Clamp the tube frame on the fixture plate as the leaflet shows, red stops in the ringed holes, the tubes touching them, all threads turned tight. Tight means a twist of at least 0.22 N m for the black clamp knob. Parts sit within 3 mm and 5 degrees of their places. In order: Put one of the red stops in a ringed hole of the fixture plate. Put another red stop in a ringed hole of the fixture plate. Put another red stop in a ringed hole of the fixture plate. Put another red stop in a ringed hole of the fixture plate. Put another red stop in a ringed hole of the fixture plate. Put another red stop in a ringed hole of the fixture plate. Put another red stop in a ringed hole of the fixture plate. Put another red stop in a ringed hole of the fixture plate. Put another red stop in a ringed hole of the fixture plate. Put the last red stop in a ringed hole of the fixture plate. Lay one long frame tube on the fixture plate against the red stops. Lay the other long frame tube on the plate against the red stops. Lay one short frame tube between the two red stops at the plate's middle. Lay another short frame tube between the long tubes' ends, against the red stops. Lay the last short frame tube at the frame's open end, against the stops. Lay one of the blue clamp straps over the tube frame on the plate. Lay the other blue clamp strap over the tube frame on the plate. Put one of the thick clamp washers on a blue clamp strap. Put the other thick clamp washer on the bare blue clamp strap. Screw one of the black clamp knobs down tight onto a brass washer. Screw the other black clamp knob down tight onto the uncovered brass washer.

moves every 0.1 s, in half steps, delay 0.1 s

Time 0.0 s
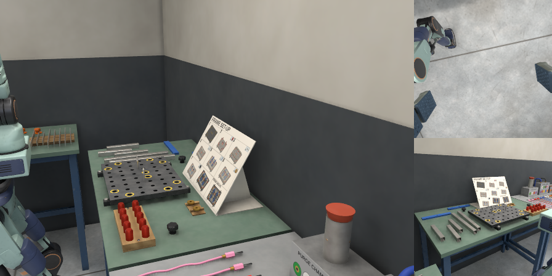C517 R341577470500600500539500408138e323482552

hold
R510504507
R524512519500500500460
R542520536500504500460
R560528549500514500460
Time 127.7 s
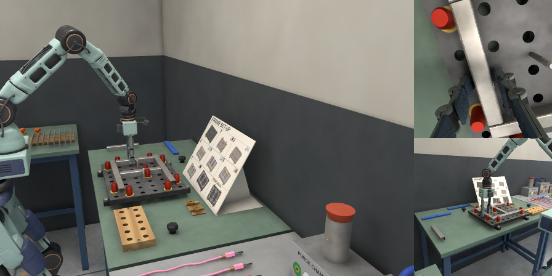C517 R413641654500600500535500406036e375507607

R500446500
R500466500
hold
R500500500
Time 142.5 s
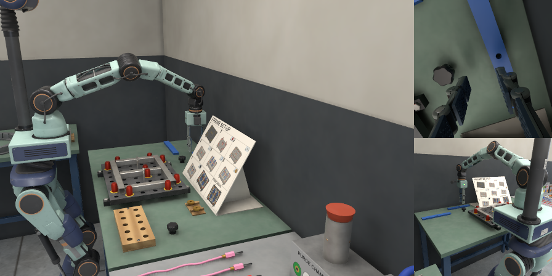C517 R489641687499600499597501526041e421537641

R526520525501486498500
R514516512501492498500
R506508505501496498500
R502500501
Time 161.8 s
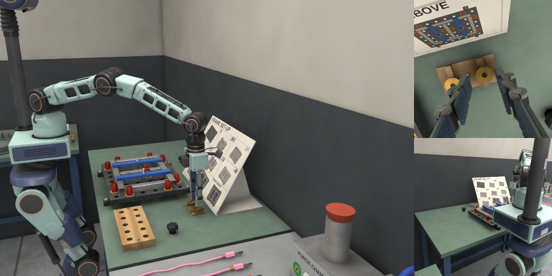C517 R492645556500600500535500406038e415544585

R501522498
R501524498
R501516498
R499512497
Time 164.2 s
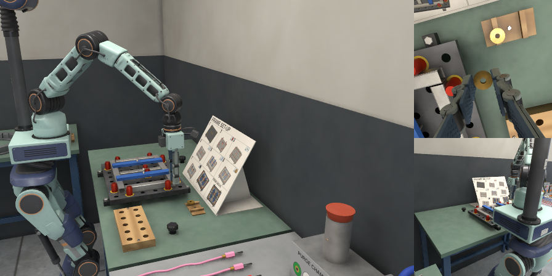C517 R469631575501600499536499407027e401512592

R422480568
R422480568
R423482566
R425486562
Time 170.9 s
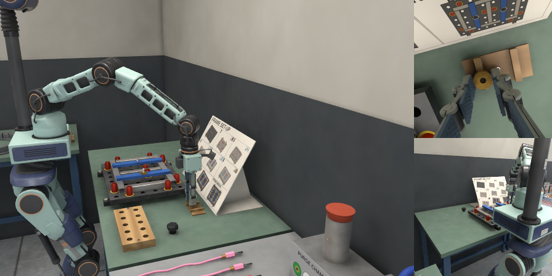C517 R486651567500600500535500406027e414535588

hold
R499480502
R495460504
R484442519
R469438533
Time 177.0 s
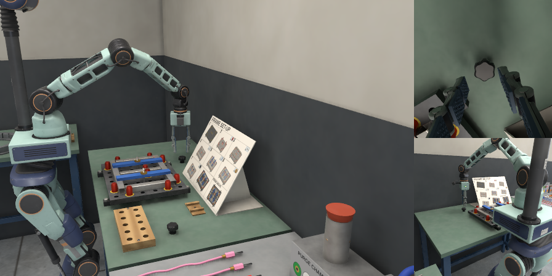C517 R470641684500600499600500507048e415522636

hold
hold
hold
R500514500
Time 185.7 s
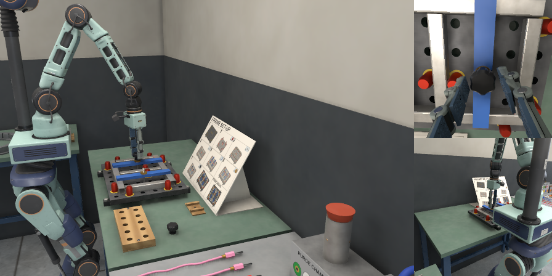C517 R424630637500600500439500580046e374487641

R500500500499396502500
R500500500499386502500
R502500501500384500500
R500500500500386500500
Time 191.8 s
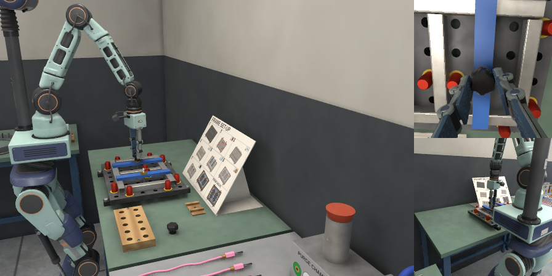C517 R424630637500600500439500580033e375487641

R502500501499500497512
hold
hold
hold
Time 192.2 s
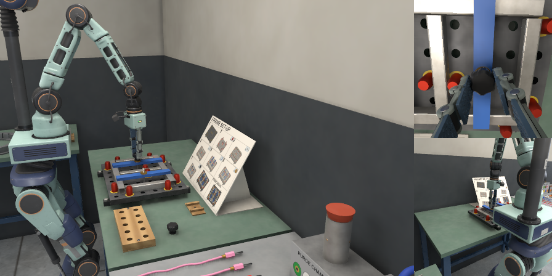C517 R424630637500600500440500580033e375487641

hold
hold
hold
hold
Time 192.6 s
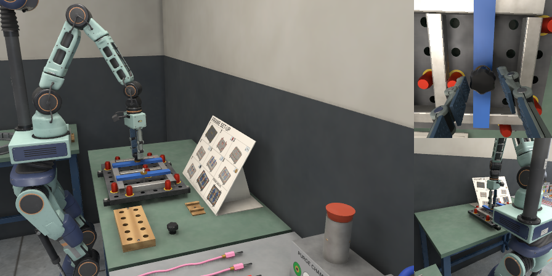C517 R424630638501600499440501580045e375487641

R500500500500490500500
R500500500499450502500
R500500500499408502500
R500500500500388500500
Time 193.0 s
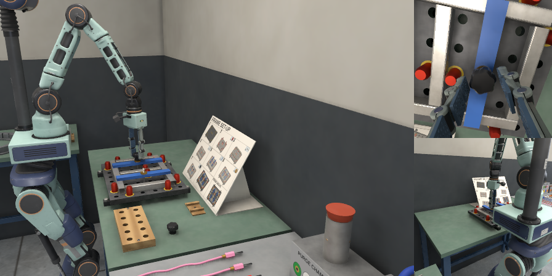C517 R424630638500600499421501562045e375487640

R498500499500384500500
R498500499499384502500
R500500500499384502500
R502500501500386500500
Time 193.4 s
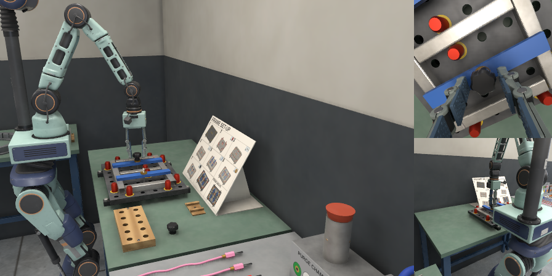C517 R424630638500600499401500489045e376486635

R500500500500384500500
R500500500499386502500
R501500498499384502500
R501500498500384500500e504502466
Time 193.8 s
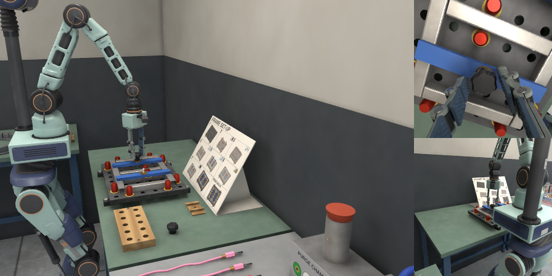C517 R424630638500600499455499411045e376486629

R498500499500386500500
R500500500499386502500
R499500502499384502500
R500500500500386500500
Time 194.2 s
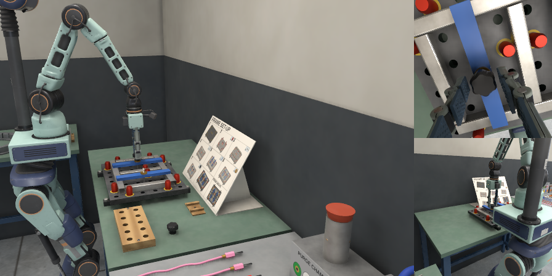C517 R424630638500600499541499409045e377487623

R498500499500386500500
R500500500499384502500
R500502500499386502500
R500502500500384500500e507510461
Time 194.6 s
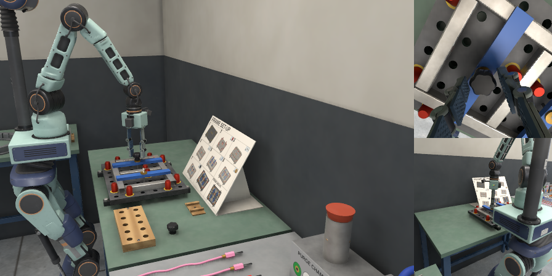C517 R424630638500600499596500474045e378488617

R498500499500386500500
R501498498499386502500
R502500501499386502500
R500502500500384500500
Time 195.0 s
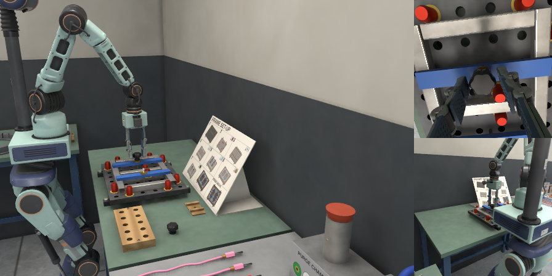C517 R424630637500600499582500558045e380490608

R498502499500394500500
R498500499500434500500
R502500501500478500500
hold
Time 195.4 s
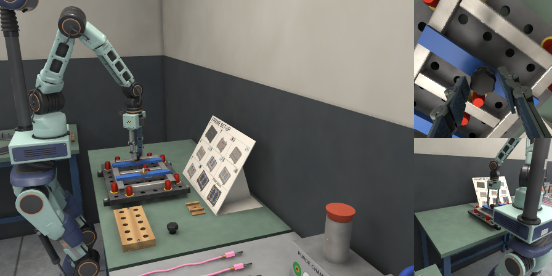C517 R424630637500600499533500594045e381492601

R500500500500500500500
hold
R500500500500500500460
R500500500500500500460
R500500500500500500460
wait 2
R500500500500500500460
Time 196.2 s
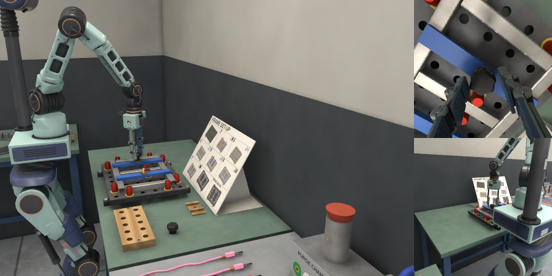C517 R424630637500600499532500595044e381492601

R500500500500500500465
hold
R500500500500510500500
R499500502500550500500
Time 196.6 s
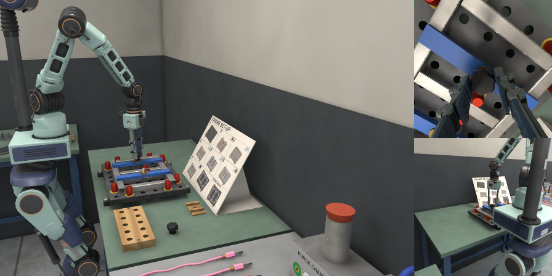C517 R424630637500600499532501595034e381492601

R499500502500592500500
R499500502501610498500
R501500503501616498500
R501500503501616498500
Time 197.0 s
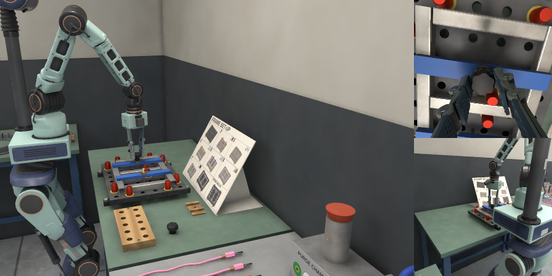C517 R424630637500600499579500561034e380490608

R501500503501614498500
R501500503501616498500
R501500503501616498500
R503500504499616497500e493494526
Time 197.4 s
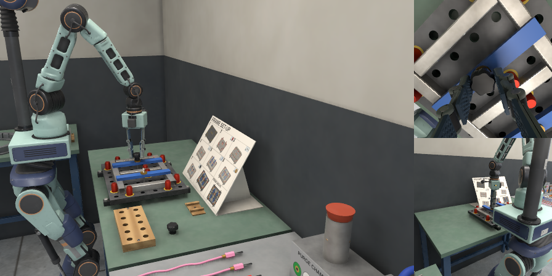C517 R423630637499600499597500478034e379488616

R503500504499616497500
R504500502500616496500
R504500502500616496500
R504500502499616497500
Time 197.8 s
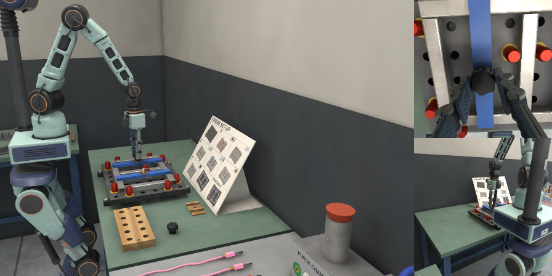C517 R423630637499600499554500416034e378487621

R504500502499616497500
R504500502499616497500
R504500502499614497500
R504500502499614497500
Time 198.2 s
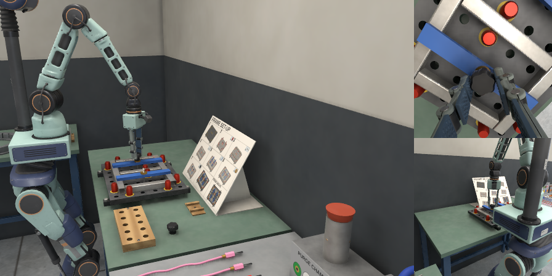C517 R423630637500600500458500409034e377487628

R504500500499614497500
R504500500501616498500
R503500499501616498500
R503500499499616497500
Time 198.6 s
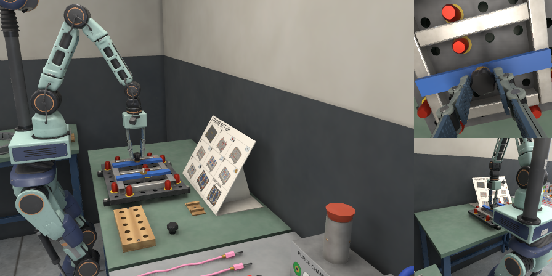C517 R423630638500600500403500474034e376487633

R502500501499618497500
R502500501499616497500
R502500501499608497500e495500522
R502498501499566497500
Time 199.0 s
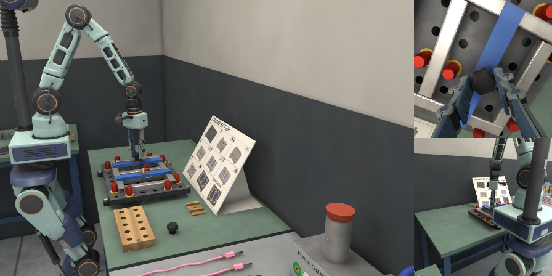C517 R424630637499600500419500559034e375487640

hold
hold
hold
R502498501499500497512
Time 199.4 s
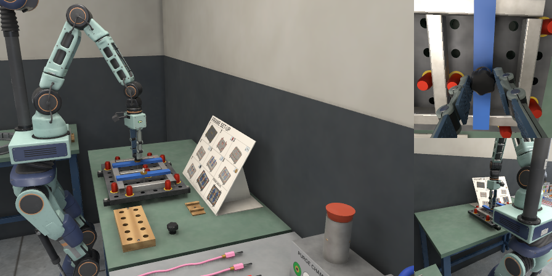C517 R424630637499600500440500580034e375487641

hold
hold
hold
R498502499500472500500
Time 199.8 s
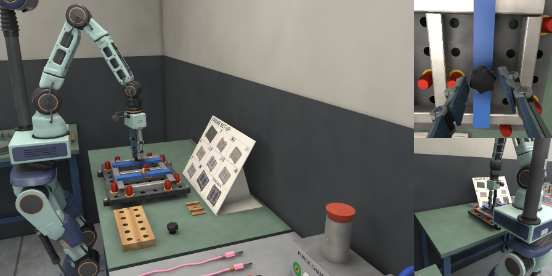C517 R424630638501600500440501580046e375487641

R498502499499426502500
R500500500497394501500
R500500500500384500500
R498500499500386500500
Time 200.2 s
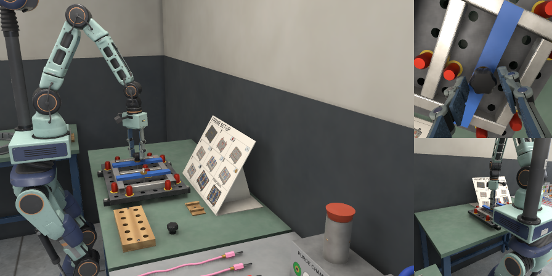C517 R424630638500600499410501543046e375487638

R500500500499386502500
R500500500499386502500
R500500500500386500500
R500500500500384500500
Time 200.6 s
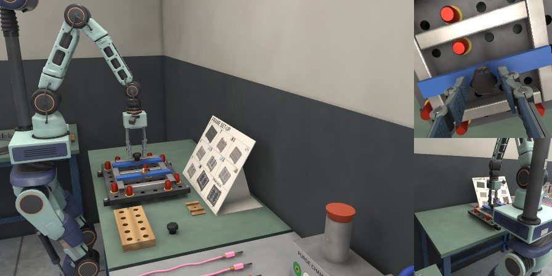C517 R424630638500600499409500458046e376487633

R500500500499386502500
R500500500499384502500
R500500500500386500500e506502467
R500500500500386500500
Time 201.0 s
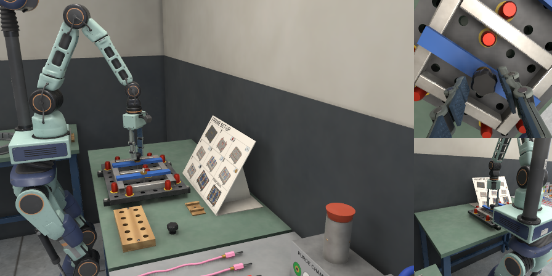C517 R424630638500600499465499406046e377487627

R501500498499386502500
R500500500499386502500
R500500500500384500500
R498500499500384500500
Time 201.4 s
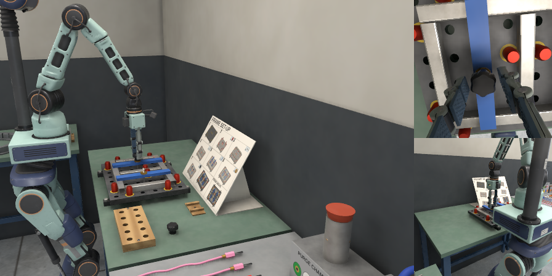C517 R424630638500600499550499413046e378487620

R500500500499384502500
R500502500499384502500
R500502500500386500500
R498500499500386500500e505510460
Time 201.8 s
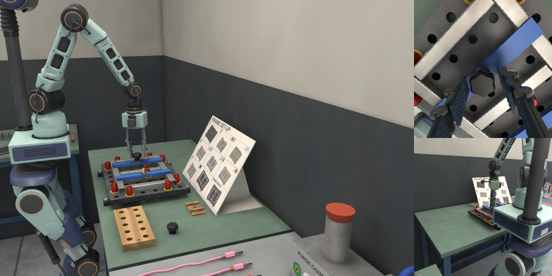C517 R424630638500600499600500496046e379488614

R500500500499386502500
R503500499500386500500
R500500500500384500500
R498500499500412500500
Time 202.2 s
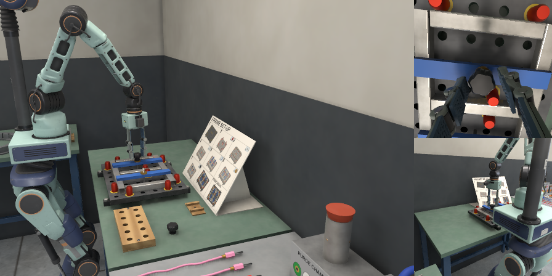C517 R424630638500600500567500574046e381491605

R500500500500458500500
hold
hold
hold
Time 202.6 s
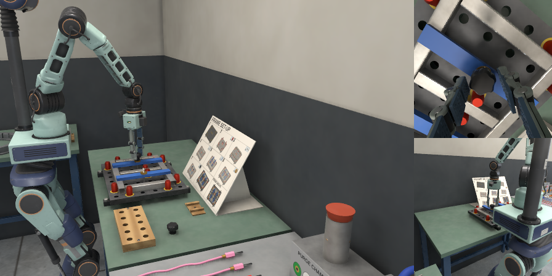C517 R424630637501600500532500595046e381492601

R500500500500500500460
R500500500500500500460
R500500500500500500460
R499500502500500500464
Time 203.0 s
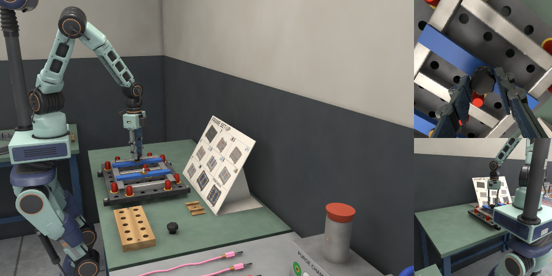C517 R424630637501600500532500595035e381492601

hold
hold
R499500502500526500500
R499500502500574500500
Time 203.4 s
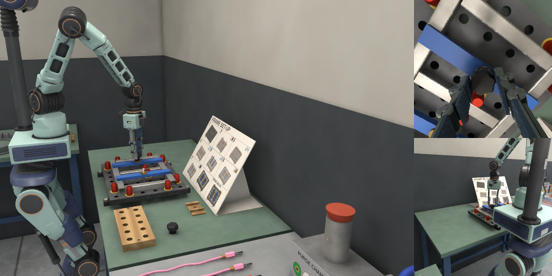C517 R424630637501600500535500594035e381492601

R499502502500606500500
R499502502500616500500
R501500503501616498500
R501500503501616498500
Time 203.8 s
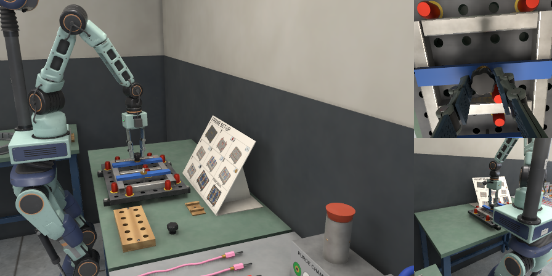C517 R424630637500600499590500543035e380490609

R501500503501618498500
R501500503501618498500
R503500504501618498500e494494529
R503500504499618497500
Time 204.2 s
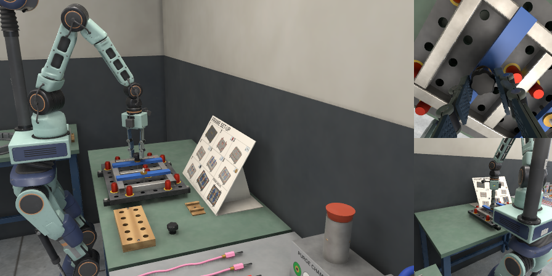C517 R423630637499600499590500457035e379488616

R503500504499618497500
R504500502500616496500
R504500502500616496500
R504500502499618497500
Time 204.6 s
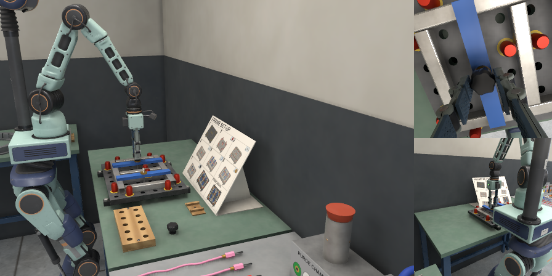C517 R423630637500600500524500403035e378487622

R504500502499616497500
R504500502499618497500
R504500500501616498500
R504500500501616498500
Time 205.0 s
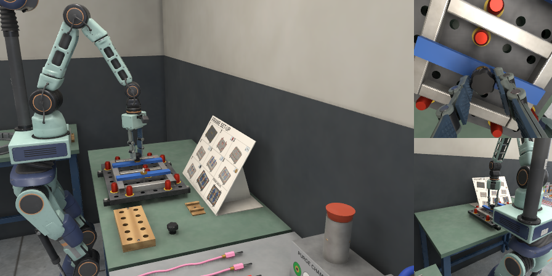C517 R423630637500600500440500420035e377487629

R504500500501616498500e498500521
R504500500501616498500
R503500499499616497500
R503500499499616497500
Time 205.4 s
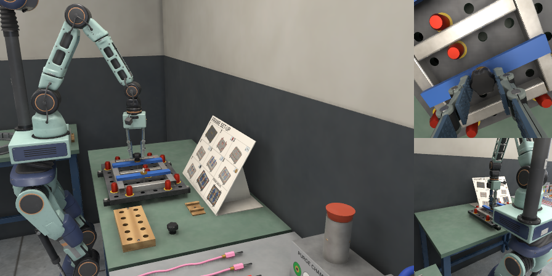C517 R423630638500600500400500495035e376487634

R503500499499618497500
R502500501499614497500
R502500501499588497500
R502500501499542497500
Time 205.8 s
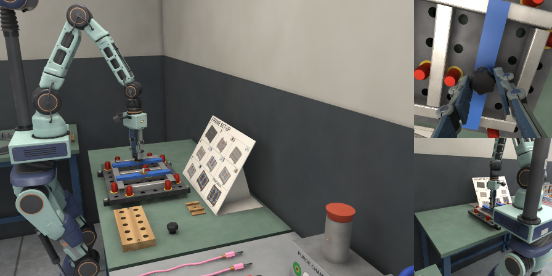C517 R424631637499600500432500573035e375487641

hold
hold
R502500501499498497511
hold
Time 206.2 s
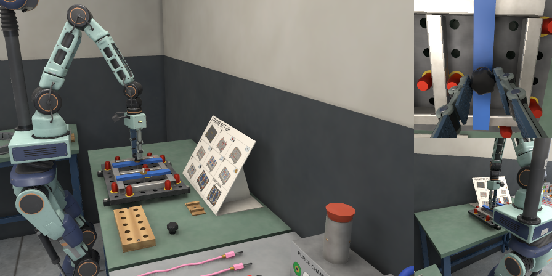C517 R424631637499600500440500580035e375488642

hold
hold
R498500499500492500500
R498500499500452500500
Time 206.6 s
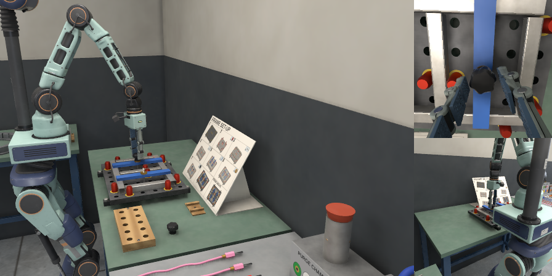C517 R424630638501600499440501580046e375487642

R498500499499410502500e504498471
R500500500499392502500
R502500501500388500500
R500500500500388500500
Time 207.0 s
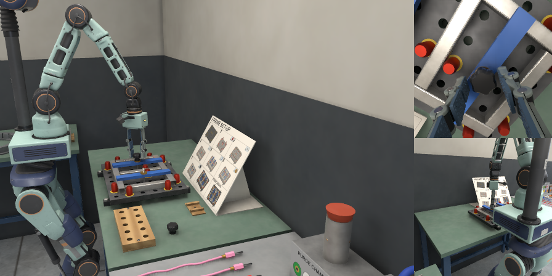C517 R424630638500600499403500524046e376487637

R498500499500388500500
R500500500500390500500
R500500500499388502500
R500500500499388502500
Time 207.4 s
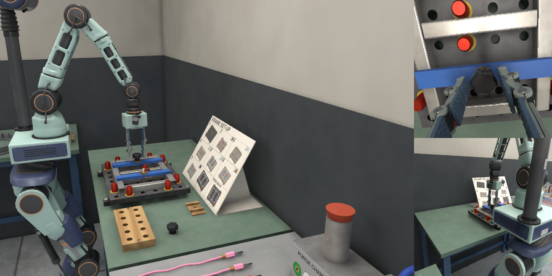C517 R424630638501600500418500442046e376487632

R500500500500390500500
R500500500500390500500
R500500500499388502500
R500502500499388502500e508502468
